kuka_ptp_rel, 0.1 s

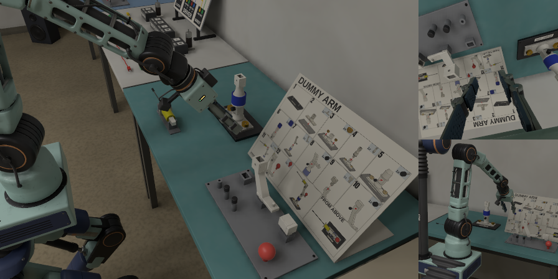R joints 15 0 0 124 23 19 -34, 536 -98 207, 63 -3 -78, 2 100 -3, 48. Torso joints 217. Base. Camera 203 -707 716, 32 70 -64, 91 -41 0

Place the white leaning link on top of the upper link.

PTP_REL {A1 1.78, A2 1.20, A3 -1.47, A4 -0.54, A5 4.97, A6 0.74, A7 -7.69}
